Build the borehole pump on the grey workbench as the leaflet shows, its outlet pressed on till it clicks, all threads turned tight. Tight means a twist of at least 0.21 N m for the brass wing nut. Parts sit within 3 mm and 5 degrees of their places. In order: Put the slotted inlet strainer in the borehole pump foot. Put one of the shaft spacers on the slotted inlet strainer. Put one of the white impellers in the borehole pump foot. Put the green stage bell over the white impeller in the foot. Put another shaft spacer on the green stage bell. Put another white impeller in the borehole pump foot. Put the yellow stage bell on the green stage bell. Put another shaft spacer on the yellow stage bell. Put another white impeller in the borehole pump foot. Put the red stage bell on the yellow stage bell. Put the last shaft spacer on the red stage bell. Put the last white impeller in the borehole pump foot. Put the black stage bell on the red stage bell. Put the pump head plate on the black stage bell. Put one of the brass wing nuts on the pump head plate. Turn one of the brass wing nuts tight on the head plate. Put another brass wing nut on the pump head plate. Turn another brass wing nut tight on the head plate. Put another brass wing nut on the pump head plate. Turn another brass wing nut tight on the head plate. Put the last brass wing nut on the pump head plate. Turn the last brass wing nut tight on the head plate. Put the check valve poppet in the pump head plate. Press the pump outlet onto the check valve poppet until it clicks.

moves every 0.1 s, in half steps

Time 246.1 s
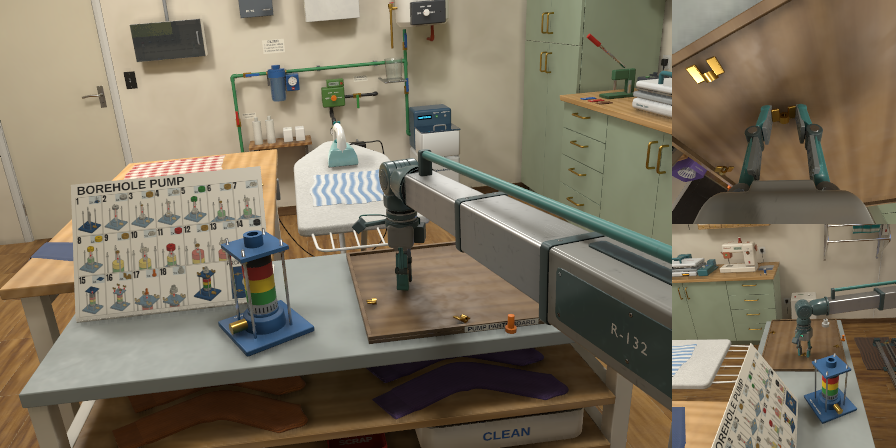C520 R527635533500600500526500597030e533578509

R498414498
R493390496503506496500
R487378495508516491500
R473372490520532484500
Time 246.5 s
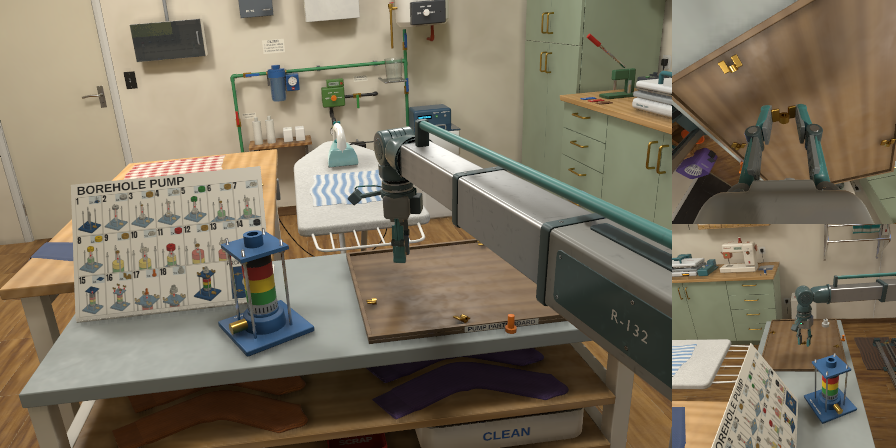C520 R525617532502600503531497595030e532563507

R462374486529548478500
R443386472538558475500
R425404458544564477500
R408428440547562479500
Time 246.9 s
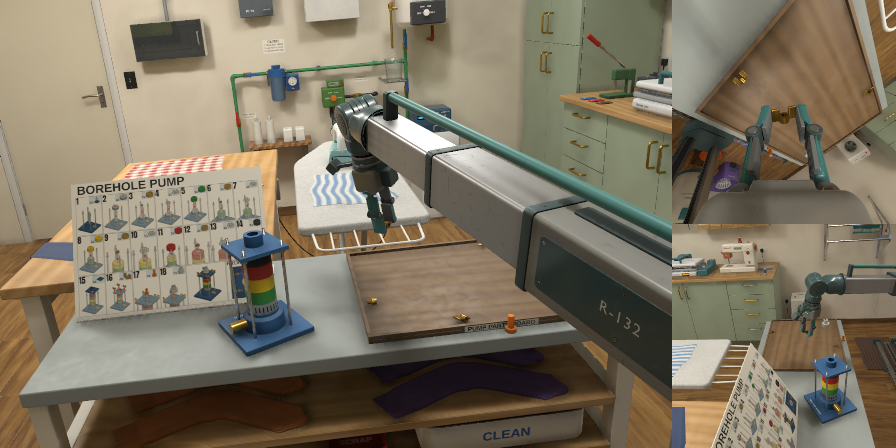C520 R515598527520596520557472577030e517548495

R400446432551560482500
R395460425552558484500
R393464424555556489500
R392464422557552492500
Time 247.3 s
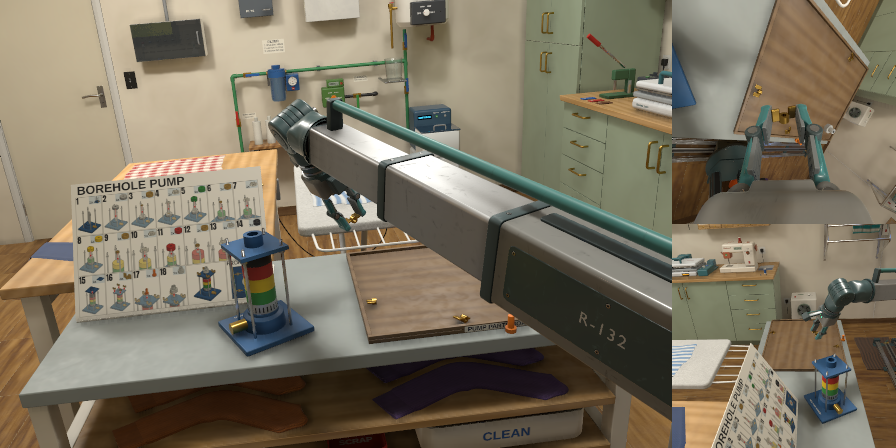C520 R498591515537585538574448543030e493546475

R392462422559550494500
R394462422560548496500
R393464424564546499500
R391464424565542501500
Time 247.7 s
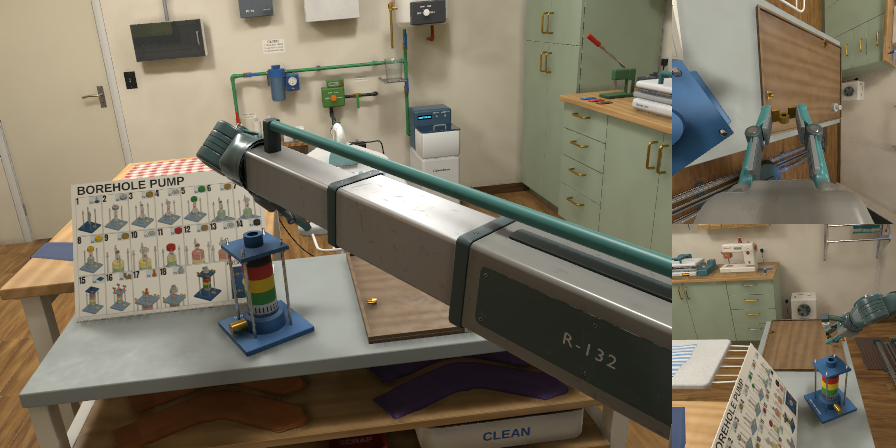C520 R480585502552567553579438501030e470549456

R391464424567540502500
R391464428571536505500
R391470434574534506500
R393484457580530509500
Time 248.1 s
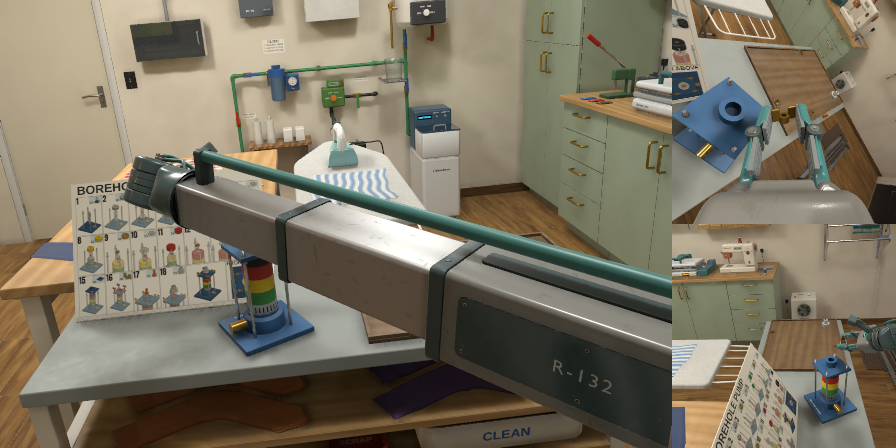C520 R462579491563545564576448461030e448554440

R397500484582526509500
R405522523583520511500
R416540552581516511500
R431548567573510511500
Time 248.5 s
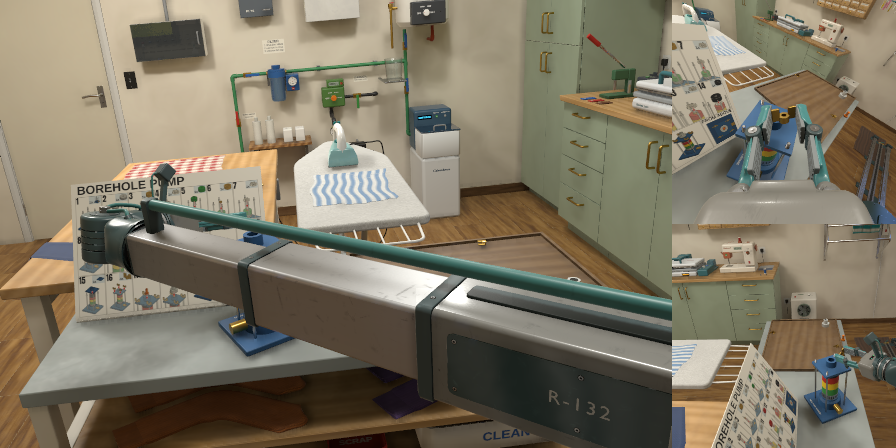C520 R447583494570516570572478434030e429570438

R445548568561506509500
R464536554543502507500
R478526538529500506500
R490514520
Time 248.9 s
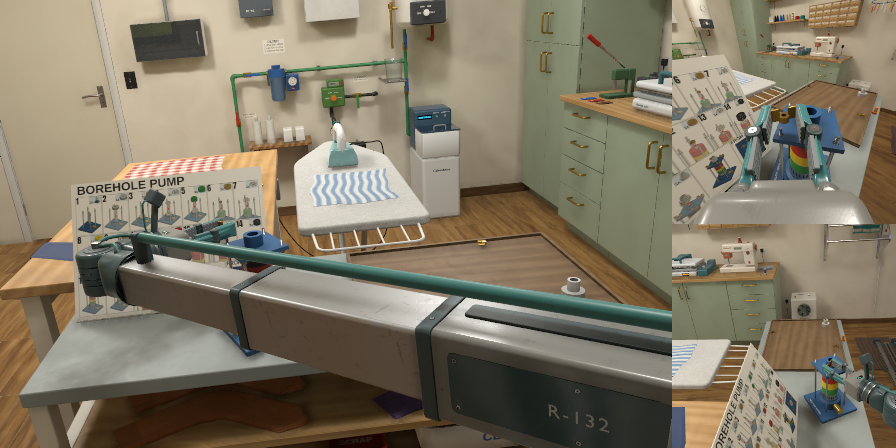C520 R440589503570501571571499430030e420585447

hold
hold
hold
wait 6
R500504502
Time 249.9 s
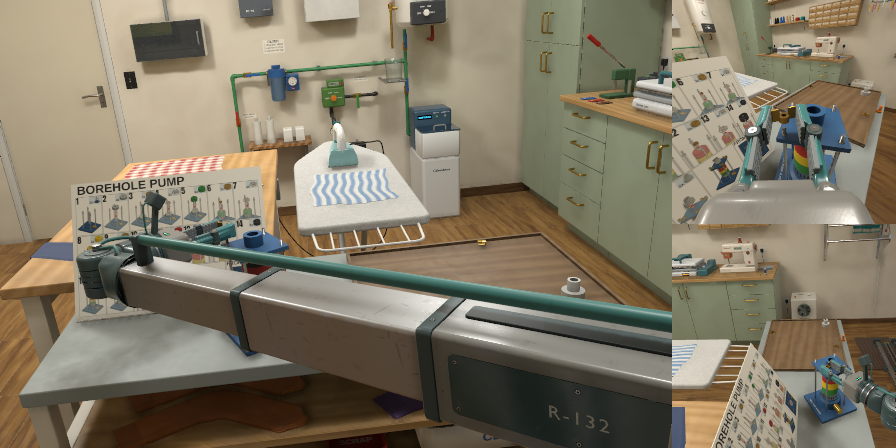C520 R440589504570501571571500430030e420587448

R500506502
R500510502
R500512500
R500512500
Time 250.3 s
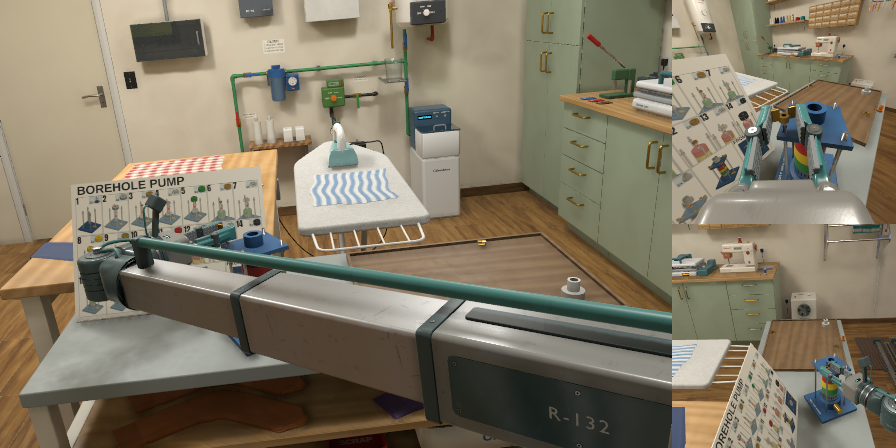C520 R440590504570500571571500430030e420588448

R500512500
R500512500
R500514500
R500514500
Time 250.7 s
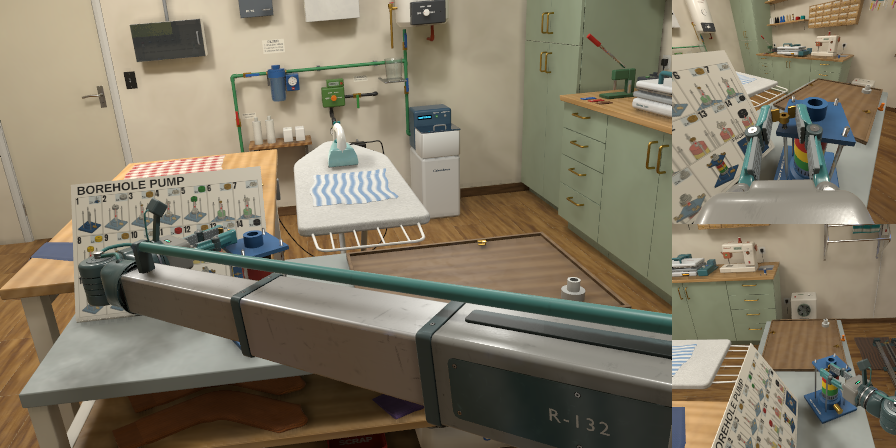C520 R440593504570500571571500430030e420590448

R500512500
R500510500
R500508500
R500504500500500500504
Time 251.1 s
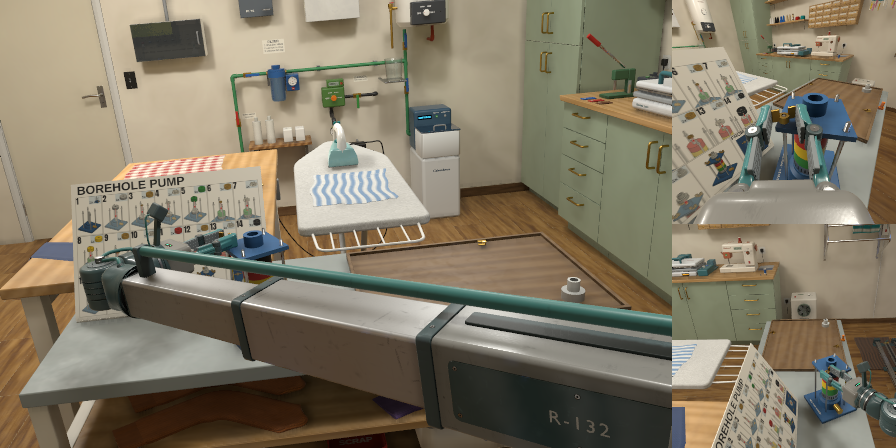C520 R440594504570500571571500430030e420591448

hold
hold
hold
hold
R500502500500500500510
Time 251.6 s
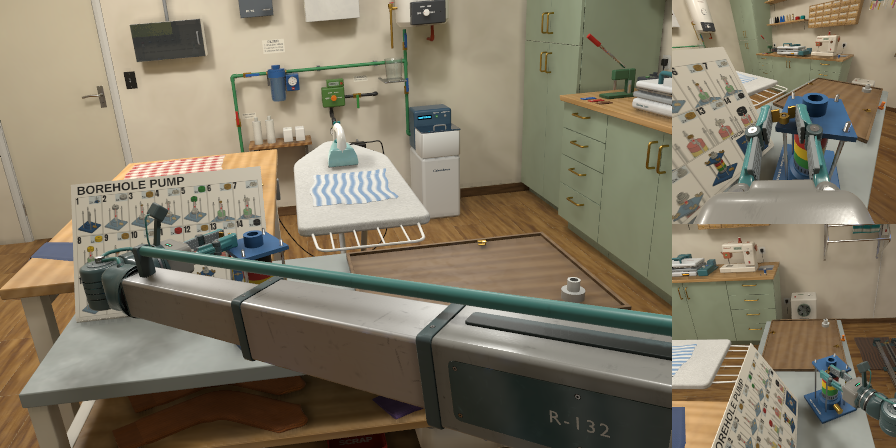C520 R440594504570500571571500430032e420591448

R500502500500500500507
R500500500
hold
R500498500495500505500
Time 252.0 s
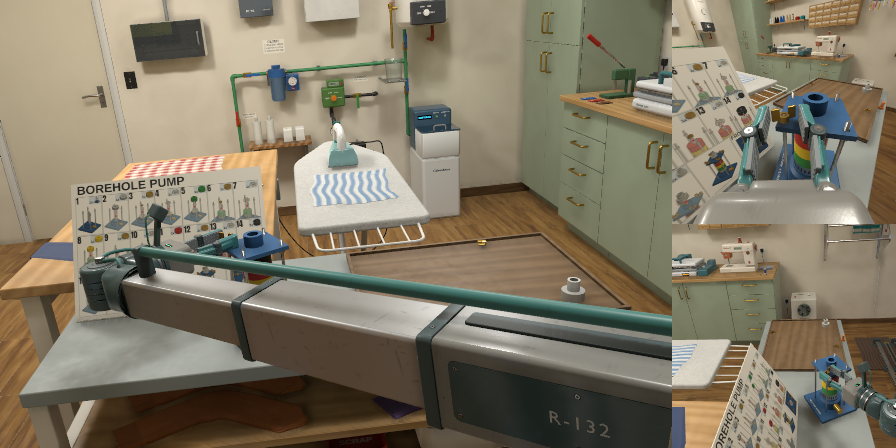C520 R440595504570500571571500430037e420592448

R498492500485500515500
R498488500474500527500
R500484500464500537500
R500484500456500544500
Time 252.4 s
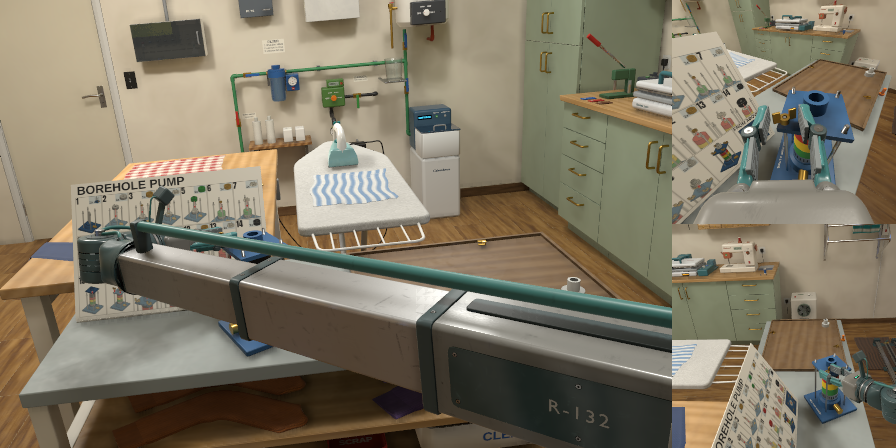C520 R440593504569522569571500430037e420582449

R502484500451500549500
R502484500446500552500
R502484502443500555500
R502484502441500559500
